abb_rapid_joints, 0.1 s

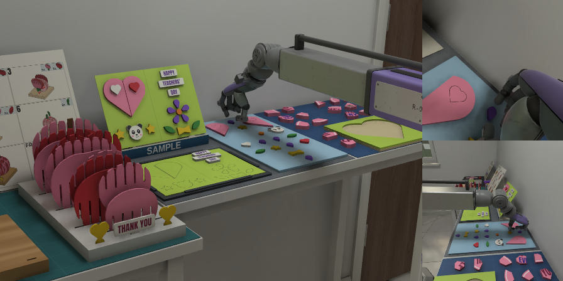R joints 21 88 301 7 -52 -12, 890 -292 13, 0 1 -100, 98 -21 0, 14, tips 17 24 104, 17 72 105, 6 36 87, -9 32 79, -18 32 70. Torso joints 546. Base. Camera -221 1232 601, 58 -75 -33, -78 -62 2
MoveAbsJ [21.4,88.5,301.2,7.5,-52.2,-12.0], vmax, fine, tool0;
g_MoveTo 14.5;
Set_thumb [17.5,24.4,104.1];
Set_index [17.2,71.8,105.4];
Set_middle [6.4,35.9,86.6];
Set_ring [-9.1,31.6,78.6];
Set_little [-18.2,31.8,70.1];
Set_torso [546.2];
Set_base [0.0,0.0,0.0];

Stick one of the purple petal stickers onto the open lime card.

MoveAbsJ [21.7,87.9,311.4,8.0,-51.4,-12.9], vmax, fine, tool0;
g_MoveTo 13.9;
Set_thumb [17.1,24.3,104.6];
Set_index [16.9,70.9,105.9];
Set_middle [6.3,36.0,86.8];
Set_ring [-9.2,31.5,78.0];
Set_little [-17.6,32.5,69.8];
Set_base [0.1,0.2,0.0];
